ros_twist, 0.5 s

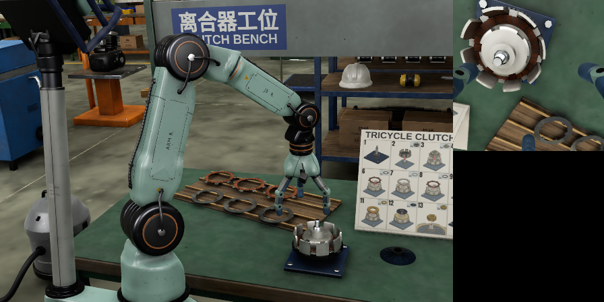R 289 -268 148, 0 1 -100, 24 97 0, 122, tips 0 -69 147, 60 34 147, -59 35 147. Base. Camera -947 -559 772, 87 35 -34, 35 -93 -7

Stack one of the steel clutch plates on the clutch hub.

twist: {linear: {x: 0.129, y: 0.190, z: -0.008}, angular: {x: -0.01, y: 0.01, z: -0.04}}
gripper: {position: 0.122}
thumb: {thumb_x: 0.000, thumb_y: 0.000, thumb_z: 0.000}
index: {index_x: 0.000, index_y: 0.000, index_z: 0.000}
middle: {middle_x: 0.000, middle_y: 0.000, middle_z: 0.000}
cmd_vel: {linear: {x: 0.000, y: 0.000}, angular: {z: 0.000}}
